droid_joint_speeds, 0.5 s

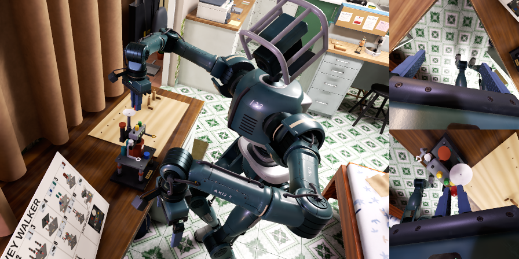R joints 108 38 -90 93 105 -100 33, 472 -167 326, -1 0 -100, 39 -92 0, 14. L joints 105 53 -94 89 99 -99 36, 496 310 292, 0 0 -100, 0 -100 0, 110. Torso joints 374. Base. Camera 672 685 930, -37 -69 -62, -92 37 15

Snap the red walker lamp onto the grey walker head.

[-0.16, -0.29, -0.10, -0.16, -0.12, 0.21, 0.09, 1.00, 0.00, 0.00, 0.00, 0.00, 0.00, 0.00, 0.00, 0.00, 0.000, 0.000, 0.000, 0.000]
